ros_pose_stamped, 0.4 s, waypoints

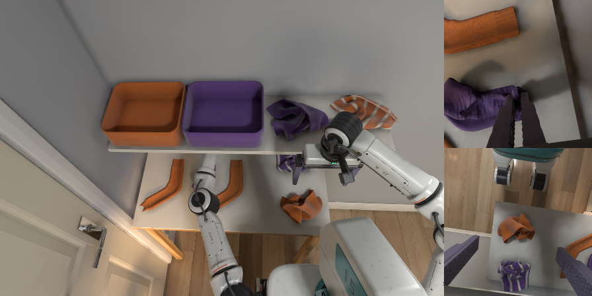R 372 13 1115, 0 0 -100, 0 100 0, 128. L 601 399 778, -12 25 -96, 99 -3 -14, 10. Base. Camera -3 202 1923, 51 11 -86, 6 -99 -8
right_pose: {position: {x: 0.3721, y: 0.0127, z: 1.1147}, orientation: {x: 0.000, y: 1.000, z: 0.000, w: 0.000}}
right_gripper: {position: 0.1280}
left_pose: {position: {x: 0.6014, y: 0.3987, z: 0.7782}, orientation: {x: -0.717, y: -0.683, z: -0.042, w: 0.134}}
left_gripper: {position: 0.0100}
base: {forward: 0.0000, left: 0.0000, turn_left: 0.000}

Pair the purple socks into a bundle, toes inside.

right_pose: {position: {x: 0.3724, y: 0.0128, z: 1.1146}, orientation: {x: 0.000, y: 1.000, z: 0.000, w: 0.000}}
left_pose: {position: {x: 0.6012, y: 0.3997, z: 0.7775}, orientation: {x: -0.718, y: -0.682, z: -0.058, w: 0.126}}
left_gripper: {position: 0.0070}
base: {forward: -0.0001, left: 0.0000, turn_left: 0.000}
